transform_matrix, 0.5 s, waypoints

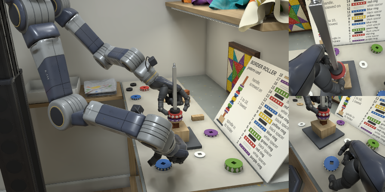R 419 -359 50, -24 41 -88, 87 50 0, 39, tips 15 10 115, 15 84 116, 6 44 74, -10 41 66, -21 39 59. L 500 -192 125, 10 -47 -88, -96 -27 4, 39, tips 14 -10 115, 15 -84 116, 7 -44 74, -10 -40 65, -22 -40 57. Base. Camera 290 -1111 544, 10 93 -35, 99 -13 -5
right matrix: -0.436 0.869 -0.235 0.419 0.764 0.495 0.414 -0.359 0.476 0.000 -0.880 0.050; gripper: 0.039; thumb: 0.015 0.010 0.115; index: 0.015 0.084 0.116; middle: 0.006 0.044 0.074; ring: -0.010 0.041 0.066; little: -0.021 0.039 0.059
left matrix: 0.257 -0.962 0.096 0.500 -0.840 -0.271 -0.469 -0.192 0.477 0.040 -0.878 0.125; gripper: 0.039; thumb: 0.014 -0.010 0.115; index: 0.015 -0.084 0.116; middle: 0.007 -0.044 0.074; ring: -0.010 -0.040 0.065; little: -0.022 -0.040 0.057
base: 0.000 0.000 0.000

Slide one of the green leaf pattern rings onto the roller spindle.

right matrix: -0.436 0.869 -0.235 0.419 0.764 0.495 0.414 -0.358 0.476 0.000 -0.880 0.051; thumb: 0.015 0.010 0.116; index: 0.015 0.083 0.116; ring: -0.010 0.040 0.065; little: -0.022 0.039 0.058
left matrix: 0.409 -0.893 0.188 0.509 -0.779 -0.449 -0.438 -0.042 0.475 0.033 -0.879 0.119; thumb: 0.015 -0.009 0.115; ring: -0.010 -0.040 0.066; little: -0.022 -0.040 0.059
